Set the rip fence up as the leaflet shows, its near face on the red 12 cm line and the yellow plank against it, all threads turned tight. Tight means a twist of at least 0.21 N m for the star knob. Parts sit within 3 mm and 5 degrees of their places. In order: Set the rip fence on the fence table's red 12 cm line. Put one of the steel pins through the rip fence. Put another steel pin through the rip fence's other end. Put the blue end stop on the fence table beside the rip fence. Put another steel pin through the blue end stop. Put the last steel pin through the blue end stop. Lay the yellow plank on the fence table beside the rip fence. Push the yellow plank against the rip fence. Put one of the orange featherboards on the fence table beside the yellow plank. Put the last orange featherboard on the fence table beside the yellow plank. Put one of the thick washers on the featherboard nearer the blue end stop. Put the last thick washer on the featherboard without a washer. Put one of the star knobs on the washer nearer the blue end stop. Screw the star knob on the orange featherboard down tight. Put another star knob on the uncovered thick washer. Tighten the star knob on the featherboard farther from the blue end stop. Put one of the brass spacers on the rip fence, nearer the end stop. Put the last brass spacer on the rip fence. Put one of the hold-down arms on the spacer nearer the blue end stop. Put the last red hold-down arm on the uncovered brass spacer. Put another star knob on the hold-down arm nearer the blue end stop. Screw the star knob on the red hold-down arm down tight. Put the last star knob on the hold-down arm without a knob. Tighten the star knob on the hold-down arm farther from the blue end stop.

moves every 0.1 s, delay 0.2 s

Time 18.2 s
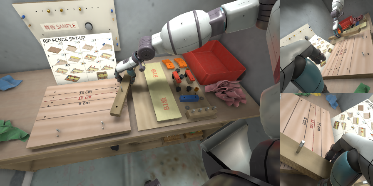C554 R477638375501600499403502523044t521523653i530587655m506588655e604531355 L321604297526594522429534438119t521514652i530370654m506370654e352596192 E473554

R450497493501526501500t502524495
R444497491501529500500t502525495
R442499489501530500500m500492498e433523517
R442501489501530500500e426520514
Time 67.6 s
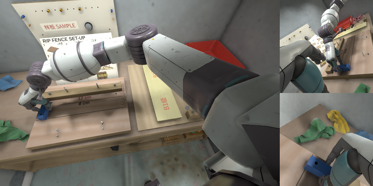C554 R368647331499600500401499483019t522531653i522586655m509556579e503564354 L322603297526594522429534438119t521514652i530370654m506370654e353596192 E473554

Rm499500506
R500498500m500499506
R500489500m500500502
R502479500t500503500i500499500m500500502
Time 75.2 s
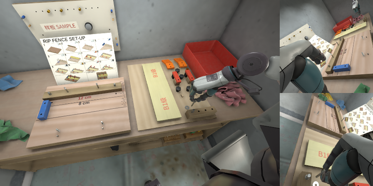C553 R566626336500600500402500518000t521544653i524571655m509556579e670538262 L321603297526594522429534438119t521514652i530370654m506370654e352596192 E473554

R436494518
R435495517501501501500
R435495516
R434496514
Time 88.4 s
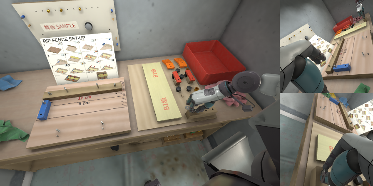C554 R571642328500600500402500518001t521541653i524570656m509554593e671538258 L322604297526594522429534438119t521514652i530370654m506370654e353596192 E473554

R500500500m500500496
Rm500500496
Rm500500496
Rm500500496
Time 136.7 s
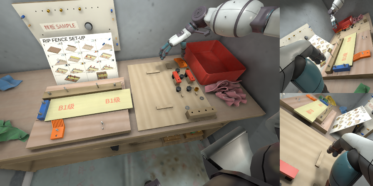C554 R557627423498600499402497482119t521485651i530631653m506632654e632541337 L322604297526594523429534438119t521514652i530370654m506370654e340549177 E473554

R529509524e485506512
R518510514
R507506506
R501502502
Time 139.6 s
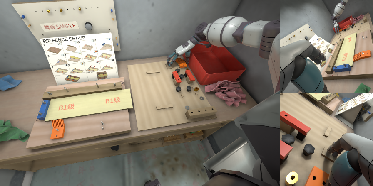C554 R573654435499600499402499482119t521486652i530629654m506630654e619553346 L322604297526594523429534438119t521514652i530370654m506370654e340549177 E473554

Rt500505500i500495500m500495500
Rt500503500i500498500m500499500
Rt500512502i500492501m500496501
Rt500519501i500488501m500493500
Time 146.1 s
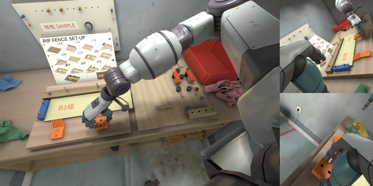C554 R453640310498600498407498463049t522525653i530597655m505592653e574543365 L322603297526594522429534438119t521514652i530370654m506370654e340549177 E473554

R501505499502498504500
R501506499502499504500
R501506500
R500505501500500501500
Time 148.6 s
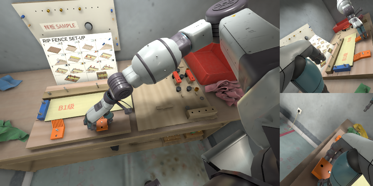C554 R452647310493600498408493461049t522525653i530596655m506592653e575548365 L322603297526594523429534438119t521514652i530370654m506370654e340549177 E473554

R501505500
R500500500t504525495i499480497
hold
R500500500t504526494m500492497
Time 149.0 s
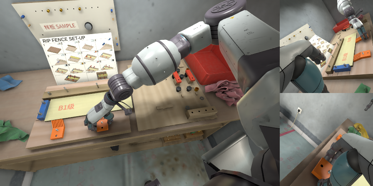C554 R452648310493600498408493461049t522525653i530596655m506592653e575550365 L322603297526594523429534438119t521514652i530370654m506370654e340549177 E473554

hold
hold
hold
Rt503523495i499483497m501494498
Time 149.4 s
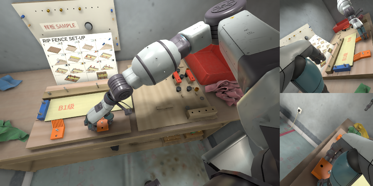C554 R452648310493600498408493461049t522524653i530596655m506591653e575550365 L322603297526594523430534438119t521514652i530370654m506370654e340549177 E473554

Rt501510498i500493499m500498499
Rt500499500i501500500m499500500
Ri500501500m500501500
hold
Rt501500500i500501500m500501500
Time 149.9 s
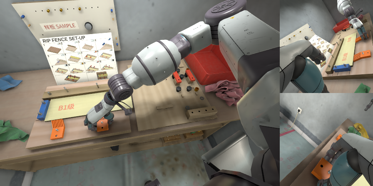C554 R452648310493600498408493461051t522523653i530596655m506592652e575550365 L322603297526594523429534438119t521514652i530370654m506370654e340549177 E473554

Rt500498500i500502500m500502500
Rt500493500i500506500m500507500
Rt500489500i500507500m500509501
Rt500489500i500504500m500506502
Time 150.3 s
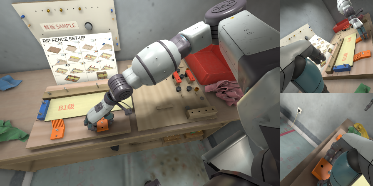C554 R452648310493600498408493461054t522522653i530598655m506594653e575550365 L322603297526594523429534438119t521514652i530370654m506370654e340549177 E473554

Rt500492500i500499500m500502501
hold
Rt499498500
R500495500
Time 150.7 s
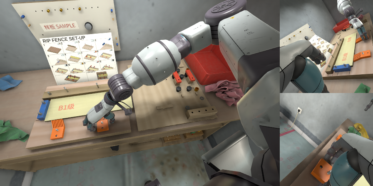C554 R452648310493600498408493461072t522511653i530604655m505602654e575550365 L322603297526594523429534438119t521514652i530370654m506370654e340549177 E473554

R500488500t499500500
R500485500t500503500
R500485500t500504500
R500490500
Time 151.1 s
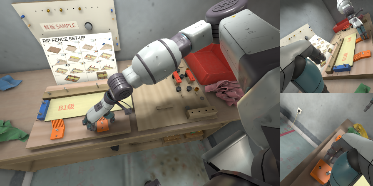C554 R452646310493600498408493461073t521509653i530603655m506602654e575548365 L322603297526594523429534438119t521514652i530370654m506370654e340549177 E473554

Rt500502500
hold
hold
hold
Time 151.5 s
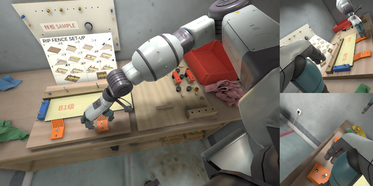C554 R452641310493600499408493461069t521513653i530603655m506602654e576545365 L322603297526594523429534438119t521514652i530370654m506370654e340549177 E473554

Rt500499500i499502500m500497499
Rt500491501i497511501m501481490
Rt500481500i494519500m501461470
Rt500478499i493518499m502460452
Rt500483498i495515497m504476454
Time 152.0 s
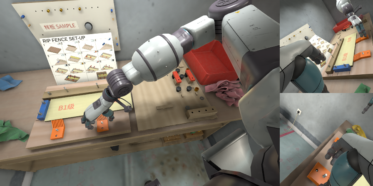C554 R452641310493600498408493461072t521507654i528611656m506587647e576545365 L322603297526594523429534438119t521514652i530370654m506370654e340549177 E473554

Rm502492473
Rm500498490
Rm500500496
R501500501t500504501i500499500
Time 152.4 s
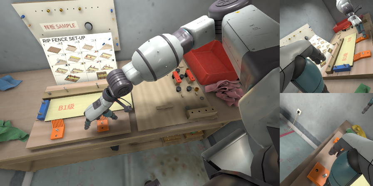C554 R452641310493600498408493461084t521487652i522629653m509554596e576545365 L322603297526594523429534438119t521514652i530370654m506370654e340549177 E473554

R510495503500501500500t501508501i500496501
R522488506500503500500t500511501i499493502
R540486511500505500500t500511500i500491501e548485487
R556490516500506499500t500510500i500489501
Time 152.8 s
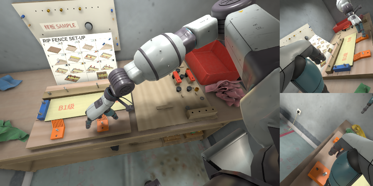C554 R456640311493600499408493462077t522493653i522626654m508555593e578545364 L322603297526594523430534438119t521514652i530370654m506370654e341549177 E473554

R565494518500507499500t500510500i500490500
R567498518499507499500t500510500i500491500
R567500518499508499500t500510496i500490500e575493454
R566501518500508498500t501510489i500490494e572495448
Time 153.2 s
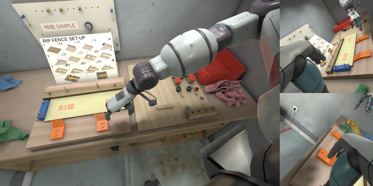C554 R479636318493600499405493471057t522507653i521613655m508555593e604540355 L322603297526594523430534438119t521514652i530370654m506370654e340549177 E473554

R565502518500507498500t502510483i501489488e567501442
R564503518499507498500t502507486i502491484
R564504519499507498500t501507491i503492487
R565505519500507499500t500508496i502492493
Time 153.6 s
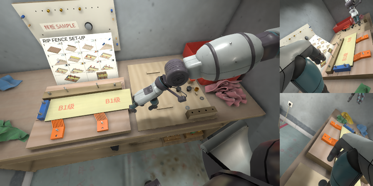C554 R507636325494600500402494482034t523521639i522597645m508555593e636538333 L322603297526594523430535438119t521514652i530370654m506370654e340549177 E473554

R567506519500508499500t500506498i501496497
R568507519500508498500t500501499i500497499
R567509519500507498500t500498500i500498500
R566511519500507498500t500501500
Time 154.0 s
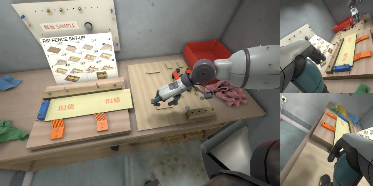C554 R535638333494600500400494493022t524529633i525589635m508555593e658544302 L322603297526594523430534438119t521514652i530370654m506370654e340549177 E473554

R563512519499507498500i500498499e514507452
R558514517499507498500t501500500i500499500e509507462
R545516514500505499500t501500500i500501500e505504476
R531516509500503499500i500500501e502503488
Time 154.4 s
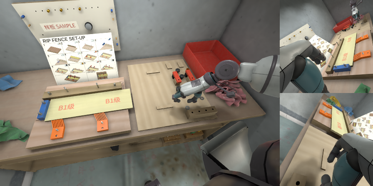C554 R562643341495600500400495504021t524529633i525586635m508554593e668547277 L322603297526594523430534438119t521514652i530370654m506370654e340549177 E473554

R516512505500502498500t500501500e501500496
R506505503
hold
Ri500500499
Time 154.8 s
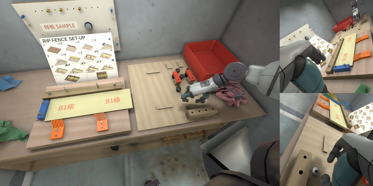C554 R573648344496600500400496508021t525529633i525587636m508554593e669548269 L322603297526594523429534438119t521514652i530370654m506370654e340549177 E473554

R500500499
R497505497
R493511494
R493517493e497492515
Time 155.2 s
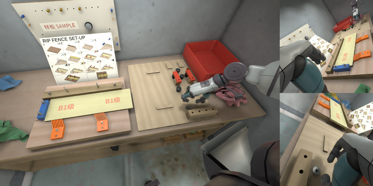C554 R573648344497600500400497508020t525530633i525586635m508554593e669548270 L322603297526594523429534438119t521514652i530370654m506370654e340549177 E473554

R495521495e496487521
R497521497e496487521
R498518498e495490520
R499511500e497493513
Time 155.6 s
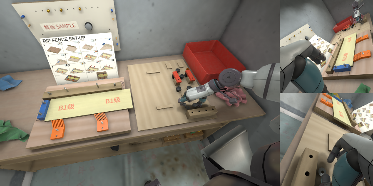C554 R571655342497600500400497508020t525530633i525586635m508554593e668545276 L322603297526594523429534438119t521514652i530370654m506370654e340549177 E473554

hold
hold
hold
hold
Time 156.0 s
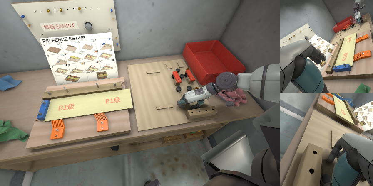C554 R570660341497600500400497508020t525530633i525586635m508554593e667542281 L322603297526594523429534438119t521514652i530370654m506370654e340549177 E473554

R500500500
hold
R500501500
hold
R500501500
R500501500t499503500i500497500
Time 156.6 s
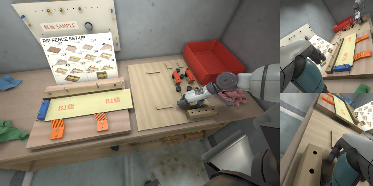C554 R570660341497600500400497508020t525530633i525586635m508554593e667542281 L322603297526594523429534438119t521514652i530370654m506370654e340549177 E473554

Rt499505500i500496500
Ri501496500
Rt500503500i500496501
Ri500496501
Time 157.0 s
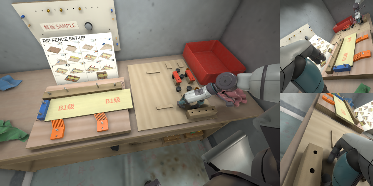C554 R570660341497600500400497508017t524532633i525584635m508554593e666542282 L322603297526594523429534438119t521514652i530370654m506370654e340549177 E473554

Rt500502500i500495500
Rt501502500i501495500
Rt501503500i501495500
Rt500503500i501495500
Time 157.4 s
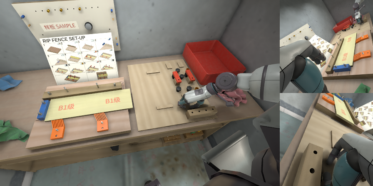C554 R570660341497600500400497508011t524536633i526579636m509554593e666542282 L322603297526594523429534438119t521514652i530370654m506370654e340549177 E473554

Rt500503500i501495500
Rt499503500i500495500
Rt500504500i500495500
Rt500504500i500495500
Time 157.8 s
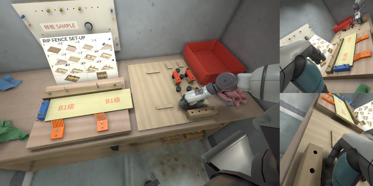C554 R570660341497600500400497508005t524539633i527573636m509554593e666542282 L322603297526594523429534438119t521514652i530370654m506370654e340549177 E473554

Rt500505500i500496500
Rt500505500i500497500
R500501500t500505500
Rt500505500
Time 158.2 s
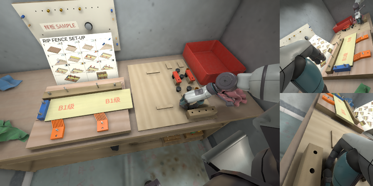C554 R570660341497600500400497508000t524544634i528566636m509554593e667542282 L322603297526594523429534438119t521514652i530370654m506370654e340549177 E473554

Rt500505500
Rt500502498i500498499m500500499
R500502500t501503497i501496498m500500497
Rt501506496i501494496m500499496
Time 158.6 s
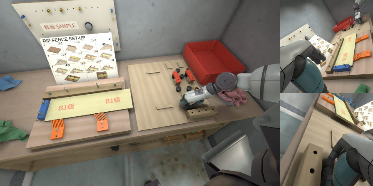C554 R570660341497600500400497508000t524549634i528565636m509554593e667542282 L322603297526594523429534438119t521514652i530370654m506370654e340549177 E473554

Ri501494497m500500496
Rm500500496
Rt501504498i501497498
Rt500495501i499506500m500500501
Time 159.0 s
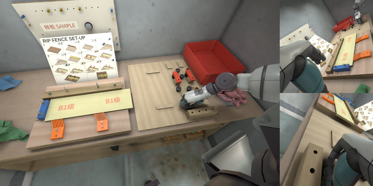C554 R570661341497600500400497508000t524549633i528564634m509554589e666542282 L322603297526594523430534438119t521514652i530370654m506370654e340549177 E473554

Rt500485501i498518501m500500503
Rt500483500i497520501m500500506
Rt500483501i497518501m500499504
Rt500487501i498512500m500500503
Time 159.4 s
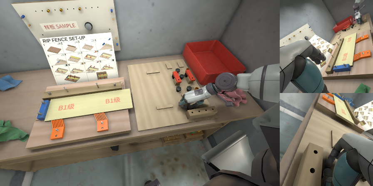C554 R570661341497600500400497508000t524545633i527571634m509554588e666542282 L322603297526594523429534438119t521514652i530370654m506370654e340549177 E473554

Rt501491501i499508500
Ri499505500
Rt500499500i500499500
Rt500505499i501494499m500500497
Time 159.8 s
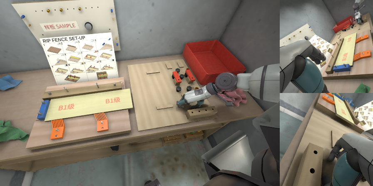C554 R570661341497600500400497508026t524527633i525591635m509554593e666542282 L322603297526594523429534438119t521514652i530370654m506370654e340549177 E473554

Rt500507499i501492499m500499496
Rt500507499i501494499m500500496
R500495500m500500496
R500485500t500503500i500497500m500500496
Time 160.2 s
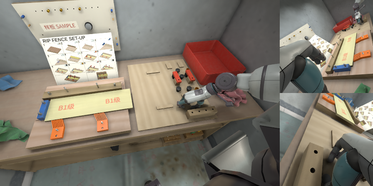C554 R570661341497600500400497508020t524530632i525586634m509554590e666542282 L322603297526594523429534438119t521514652i530370654m506370654e340549177 E473554

R501478501t499496502i499503502m500500505
R503476502
R505478504t500496501
R508484507i500501500
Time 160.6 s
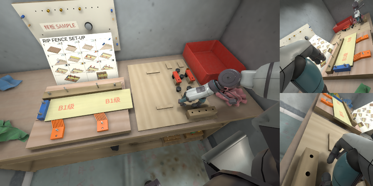C554 R571655341497600500400497508015t524534632i526583634m509554587e667541278 L322603297526594523430534438119t521514652i530370654m506370654e340549177 E473554

R507491507
R503497504
R501499502500500501500
hold
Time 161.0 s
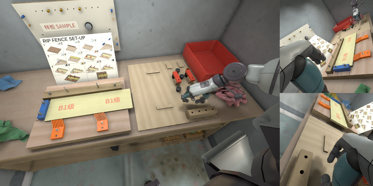C554 R573648344497600500400497508020t524530633i525586635m509554593e668540274 L322603297526594523430534438119t521514652i530370654m506370654e340549177 E473554

R500500500500500500500
R501499501500502500500
R505495506500507500500e502501491
R512493511500513500500e503500485
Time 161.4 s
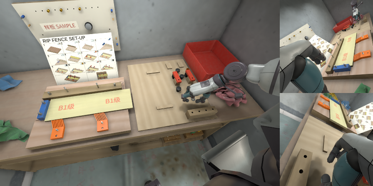C554 R573648344496600500400496508020t524530633i525586635m509554593e669540274 L322603297526594523429534438119t521514652i530370654m506370654e340549177 E473554

R518495517500520500500e503496484
R521498521500524500500e502494487
R521501521500524500500e502493490
R518503519500520500500e501492496
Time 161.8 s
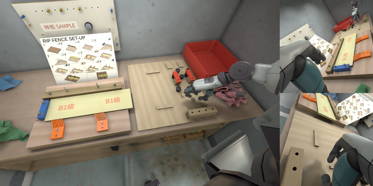C554 R578646349496600500404496527020t524530633i525586635m509554593e670540269 L322603297526594523430534438119t521514652i530370654m506370654e340549177 E473554

R514506514501515499500e500494500
R509507508501510499500
hold
R501501500
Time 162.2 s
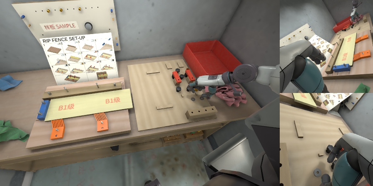C554 R586648357497600501417497555020t524530633i525586635m509554593e670537267 L322604297526594522430534438119t521514652i530370654m506370654e340549177 E473554

hold
hold
hold
R495507498499500500500
R491515497
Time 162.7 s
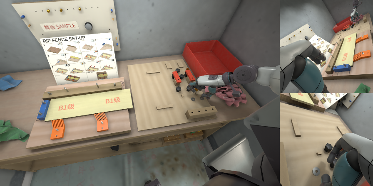C554 R587648358497600502418497557020t524530633i525586635m509554593e670537267 L322603297526594523429534438119t521514652i530370654m506370654e340549177 E473554

R492521498
R495522499
R497520499
R499516500
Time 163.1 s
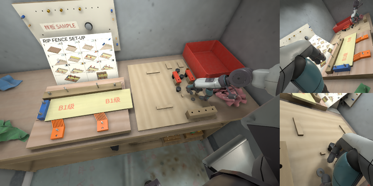C554 R584652357497600501418497557020t524530633i525586635m509554593e669537272 L322603297526594523429534438119t521514652i530370654m506370654e340549177 E473554

R500509500
hold
hold
hold
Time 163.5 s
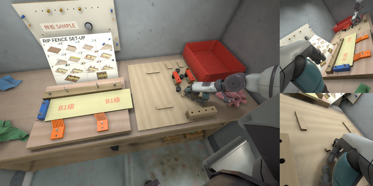C554 R583661356497600501418497557020t524530633i525586635m509554593e668538277 L322603297526594523429534438119t521514652i530370654m506370654e340549177 E473554

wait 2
R499501500
hold
R500501500
Rt500504500i501496500
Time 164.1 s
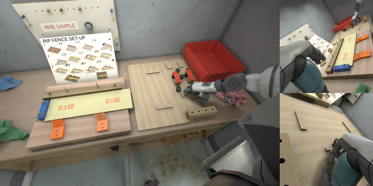C554 R583660357497600501418497557020t524530633i525586635m509554593e668538277 L322603297526594523429534438119t521514652i530370654m506370654e340549177 E473554

R500501500t500505500i501495500
Ri501495500
Ri500495500
Rt500502500i500495500
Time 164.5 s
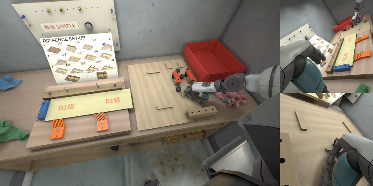C554 R583661357497600501418497557014t524533633i526582635m509554593e668538278 L322603297526594523429534438119t521514652i530370654m506370654e340549177 E473554

R500501500i500495500
Rt500503500i501495500
Rt500503500i501495500
Rt500500499i500499500
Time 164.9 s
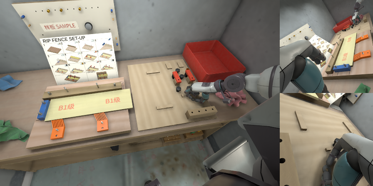C554 R583661357497600501418497557009t524536633i526576635m509554593e668538278 L322603297526594523429534438119t521514652i530370654m506370654e340549177 E473554

R500502500t500502498i500497498m500500498
Rt500505497i501495497m500499496
Rt500506498
Rm500500496
Rm500500496
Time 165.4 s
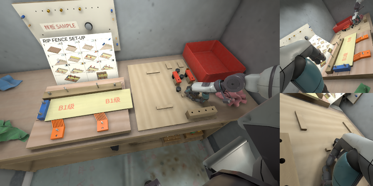C554 R583661357497600501418497557009t525536633i527576635m509554591e668538278 L322604297526594523430534438119t521514652i530370654m506370654e340549177 E473554

Rm500500496
Rm500500496
hold
Rm500500496
